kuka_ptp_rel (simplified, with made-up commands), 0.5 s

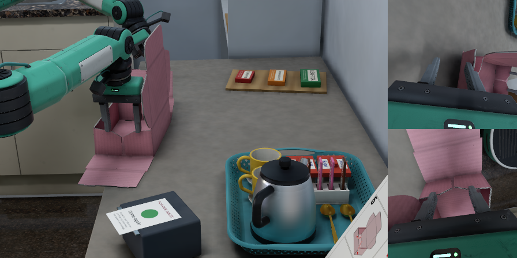R joints 92 30 -90 100 -87 84 -11, 579 -72 879, 2 10 -99, -99 16 0, 63. L joints 106 60 -114 106 101 -37 40, 650 253 896, 45 -50 -74, -13 -86 50, 49. Torso joints 511. Base. Camera 773 -1409 1460, -2 91 -41, 100 1 -3

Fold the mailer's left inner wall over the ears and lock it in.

R: PTP_REL {A1 -0.12, A2 0.30, A3 0.03, A4 0.08, A5 -0.01, A6 -0.14, A7 -0.23}
R: GRIP(65.2)
L: PTP_REL {A1 5.17, A2 -8.46, A3 -3.49, A4 4.54, A5 -14.20, A6 -1.38, A7 19.89}
L: GRIP(70.4)
SET_base({forward 0.1, left 0.4, turn_left 0.13})
